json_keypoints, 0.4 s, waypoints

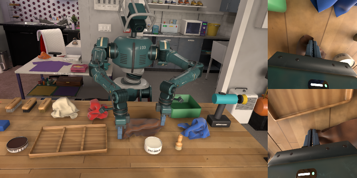R 639 -68 14, 9 1 -100, -99 -10 -9, 4. L 544 157 31, -1 0 -100, 100 -1 -1, 3. Base. Camera 1350 -55 604, -90 5 -43, 3 100 6
{"right": {"points": [628.0, -68.7, 133.8, 650.9, -66.6, 15.4, 627.0, -69.1, 13.2]}, "left": {"points": [545.1, 156.8, 150.7, 555.9, 156.8, 30.6, 532.9, 157.0, 30.8]}, "base": [0.0, 0.0, 0.000]}

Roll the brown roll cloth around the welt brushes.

{"right": {"points": [630.7, -54.3, 132.8, 654.7, -50.1, 14.5, 627.6, -55.2, 12.1]}, "left": {"points": [545.1, 156.7, 150.5, 554.5, 156.8, 30.5, 534.5, 157.0, 30.6]}, "base": [-0.1, 0.4, 0.000]}
